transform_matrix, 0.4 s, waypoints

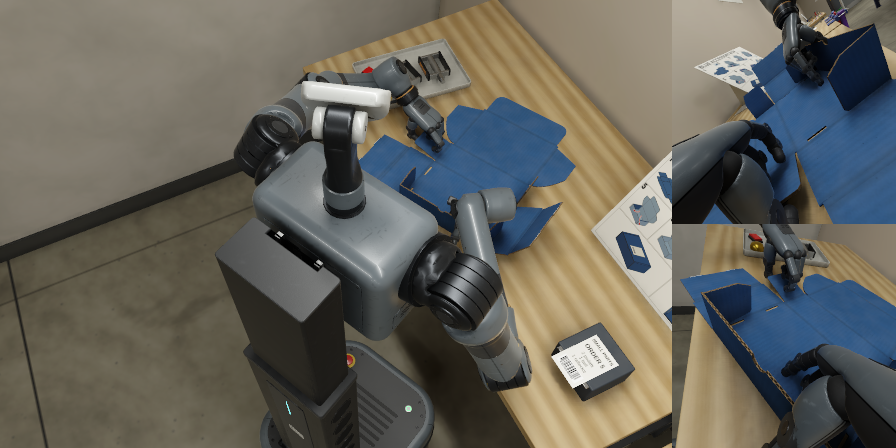R 420 -23 828, -36 16 -92, 86 44 -26, 74, tips 17 -17 118, 29 104 124, 6 44 75, -13 40 67. L 603 194 809, -1 -21 -98, -2 98 -21, 30, tips 17 -15 108, 27 -78 109, 6 -44 75, -13 -40 67. Base. Camera -396 -409 2219, 39 38 -84, 65 -76 -5
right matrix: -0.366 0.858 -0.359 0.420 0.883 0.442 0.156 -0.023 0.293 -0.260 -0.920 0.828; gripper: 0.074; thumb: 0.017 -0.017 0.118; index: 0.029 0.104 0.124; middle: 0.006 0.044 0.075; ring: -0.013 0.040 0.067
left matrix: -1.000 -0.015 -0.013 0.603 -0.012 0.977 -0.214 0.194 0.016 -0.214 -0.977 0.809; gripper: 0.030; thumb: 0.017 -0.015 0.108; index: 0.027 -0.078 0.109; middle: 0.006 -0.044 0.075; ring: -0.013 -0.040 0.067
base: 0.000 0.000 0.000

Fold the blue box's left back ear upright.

right matrix: -0.350 0.836 -0.422 0.413 0.895 0.432 0.112 -0.027 0.276 -0.339 -0.899 0.811; gripper: 0.059; thumb: 0.016 -0.017 0.118; index: 0.028 0.090 0.127
left matrix: -0.988 -0.155 0.018 0.616 -0.156 0.961 -0.230 0.160 0.018 -0.230 -0.973 0.841; thumb: 0.017 -0.015 0.107; index: 0.027 -0.078 0.108
base: 0.000 0.000 0.001
